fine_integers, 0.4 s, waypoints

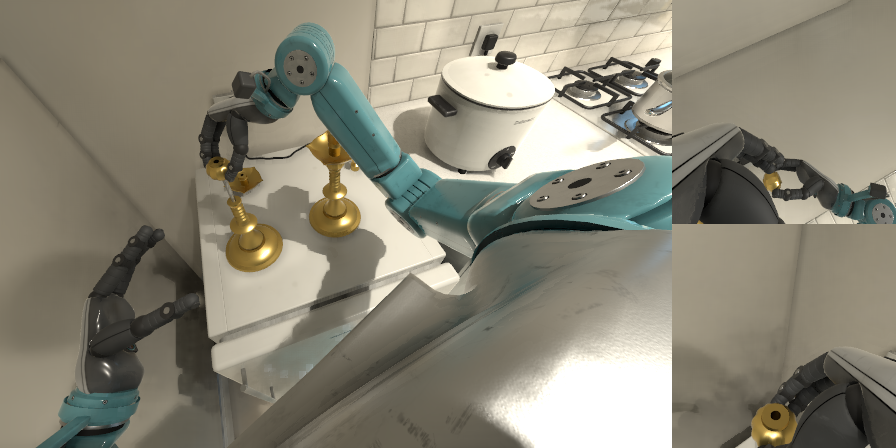R 493 -146 252, -8 55 -83, 99 11 -2, 33, tips 15 22 124, 23 71 126, 6 69 125. L 347 -6 278, 0 -94 35, -100 0 0, 96, tips 15 12 123, 21 -106 124, 4 -106 125. Base. Head -43 53. Camera 104 -50 562, 44 -40 -80, -68 -74 0
49287,-14575,25193,-17690,-19657,-5063,3266,1493,2196,12426,2333,7058,12550,562,6866,12472,34736,-613,27841,9459,-9433,13519,9600,1520,1198,12310,2119,-10566,12424,411,-10620,12530,0,0,0,-7427,9290

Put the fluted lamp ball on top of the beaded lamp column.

49224,-14548,20622,-17694,-19640,-5023,1778,1694,4498,11826,2240,5896,12242,661,5868,12173,34702,-604,27847,9456,-9435,13522,9600,1520,1198,12310,2119,-10566,12424,411,-10620,12530,9,22,-4,-7414,9283
